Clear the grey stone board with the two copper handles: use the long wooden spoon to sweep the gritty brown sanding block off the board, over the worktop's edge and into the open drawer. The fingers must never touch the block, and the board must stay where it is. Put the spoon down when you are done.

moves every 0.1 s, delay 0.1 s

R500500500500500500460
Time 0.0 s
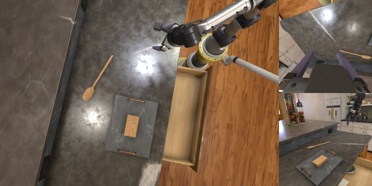C583 R521693335472589536452519415080e602639349

R499501500499501500500
R496503499497502501500
R490509498493506503500
R483515497488511505500
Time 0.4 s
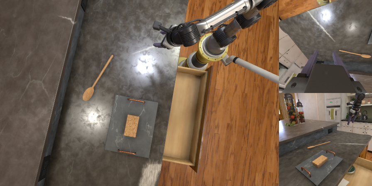C583 R519695335472590532447513416040e601640349

R475521495482515507500
R467526493476520509500
R462530493473523508500
R460532493471525506500
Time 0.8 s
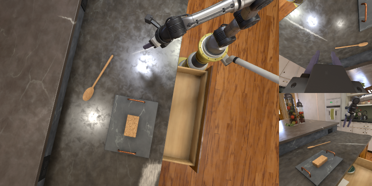C583 R505706332468594510426481435040e595641349

R460532492470525504500
R460531492469525502500
R459531492469525499500
R459531492469524496500
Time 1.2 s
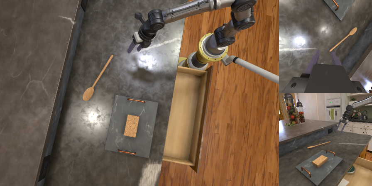C583 R490718329464592484411461476040e585644349

R460530492468524494500
R460529493468523492500
R459528494470520490500
R459528494472518489500
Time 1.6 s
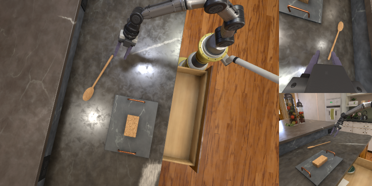C583 R472732326463581455407472525040e566652353

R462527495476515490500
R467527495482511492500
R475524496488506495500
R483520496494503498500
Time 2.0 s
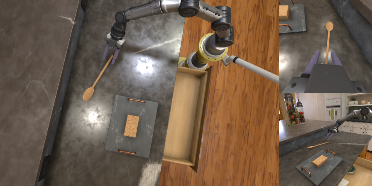C583 R456745324463569438413498549040e544670358

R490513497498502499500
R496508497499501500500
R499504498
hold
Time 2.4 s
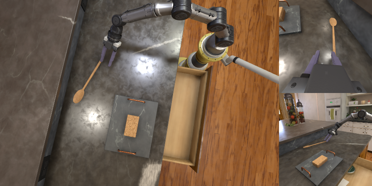C583 R453749323463568437414500551040e541674358

hold
R499500500
R495500499
R488500497
R478501494
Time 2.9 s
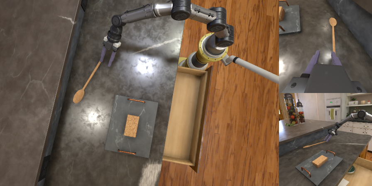C583 R451749323463568437414500551040e539675358

R471504492499499501500
R474508492
R483511494
R491512496
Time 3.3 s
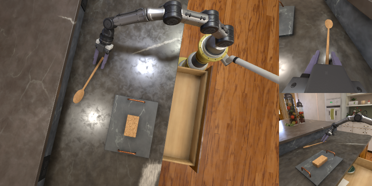C583 R441751319463567436413500550040e532685357

R496512497
R498509498
R499505499
R500504499
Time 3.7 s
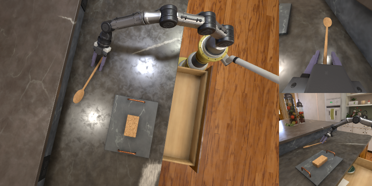C583 R439755319463567436413500550040e530687356

hold
R500504499500500500460
hold
hold
hold
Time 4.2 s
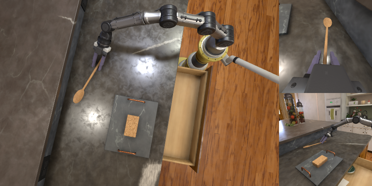C583 R439755318463566435413500550024e530687357

hold
hold
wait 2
R501501499
R502497498
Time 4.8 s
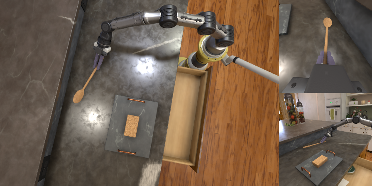C583 R439755318463566435413500550011e530687356

R506488495502500500500
R510478492503499502500
R517471485506497504500
R525468479509495506500
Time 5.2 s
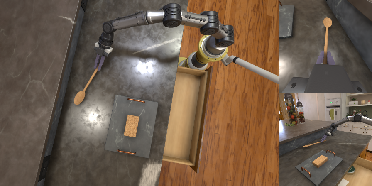C583 R444747314462569438413495548011e536679353

R531467472511494508500
R535470469513493509500
R537475466513493509500
R538479465513493510500
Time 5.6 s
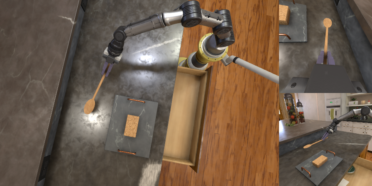C583 R458734301458574448410475537011e552662344

R538484465512493510500
R537487466511493510500
R532491470510494508500
R526493476508496506500
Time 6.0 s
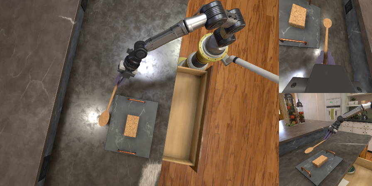C583 R474728287451576457413456522011e568653338

R517495484505497504500
R509498491502498502500
R504499496
hold
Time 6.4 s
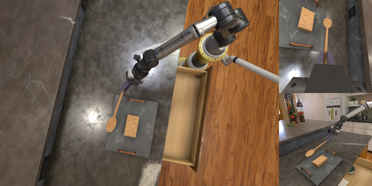C583 R479727282449576459414452517011e572652336

R500500500
R499500500500500501500
hold
hold
